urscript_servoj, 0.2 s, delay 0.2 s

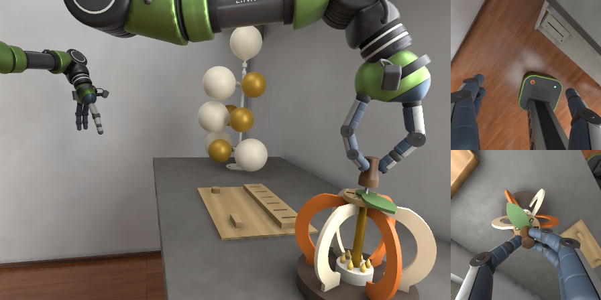R joints 45 23 75 -10 -62 -162, 482 -649 1010, -1 5 -100, -48 88 5, 10, tips 0 -13 144, 12 13 146, -12 14 146. L joints 30 -18 110 41 -102 71, 345 281 946, 11 -1 -99, 14 -99 2, 126, tips 0 75 145, 12 -74 147, -12 -74 147. Torso joints 814. Camera 44 -842 1098, 62 76 -19, 78 -63 5
servoj([0.7928, 0.4046, 1.3099, -0.1830, -1.0872, -2.8227]) # right
rq_move(235) # right
set_thumb([0.000, -0.013, 0.144]) # right
set_index([0.012, 0.013, 0.146]) # right
set_middle([-0.012, 0.014, 0.146]) # right
servoj([0.5233, -0.3084, 1.9275, 0.7174, -1.7807, 1.2477]) # left
rq_move(0) # left
set_thumb([0.000, 0.075, 0.145]) # left
set_index([0.012, -0.074, 0.147]) # left
set_middle([-0.012, -0.074, 0.147]) # left
set_torso([0.814])

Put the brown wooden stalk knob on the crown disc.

servoj([0.7930, 0.4024, 1.2975, -0.1849, -1.0718, -2.8203]) # right
rq_move(255) # right
set_thumb([0.000, 0.004, 0.137]) # right
set_index([0.012, -0.002, 0.139]) # right
set_middle([-0.012, -0.003, 0.138]) # right
